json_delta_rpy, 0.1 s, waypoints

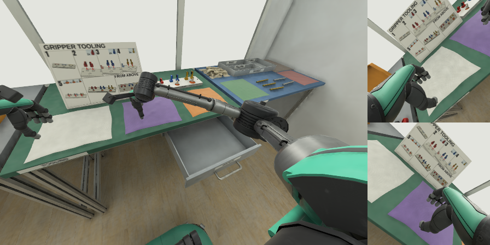R 611 -64 906, 15 1 -99, 98 12 15, 57, tips 15 11 125, 21 83 126, 4 83 125, -12 83 122, -28 84 109. L 587 240 940, 1 0 -100, -98 17 -1, 56, tips 15 -15 124, 21 -85 126, 4 -86 125, -12 -84 121, -27 -84 109. Base. Head -26 35. Camera 151 -38 1261, 63 -36 -69, -43 -90 7

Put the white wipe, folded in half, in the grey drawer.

{"right": {"position": {"x": 20.3, "y": 35.6, "z": -1.5}, "rotation": {"roll": 0.0, "pitch": -1.8, "yaw": -0.4}, "grip": 0.45, "thumb": {"thumb_x": 1.0, "thumb_y": 15.0, "thumb_z": -2.0}, "index": {"index_x": -1.0, "index_y": -7.0, "index_z": -1.0}, "middle": {"middle_x": 0.0, "middle_y": -5.0, "middle_z": -1.0}, "ring": {"ring_x": 0.0, "ring_y": -1.0, "ring_z": 0.0}, "little": {"little_x": -0.4, "little_y": -0.1, "little_z": 0.1}}, "left": {"position": {"x": 27.1, "y": 20.6, "z": -8.4}, "rotation": {"roll": 0.5, "pitch": 0.3, "yaw": -1.8}, "grip": 0.49, "thumb": {"thumb_x": 0.0, "thumb_y": -8.0, "thumb_z": -1.0}, "index": {"index_x": 0.0, "index_y": 6.0, "index_z": -1.0}, "middle": {"middle_x": 0.1, "middle_y": 5.1, "middle_z": 0.5}, "ring": {"ring_x": 0.0, "ring_y": 1.6, "ring_z": 0.0}, "little": {"little_x": -0.1, "little_y": 0.9, "little_z": -0.1}}, "base": {"forward": -0.1, "left": 0.0, "turn_left": 0.1}}
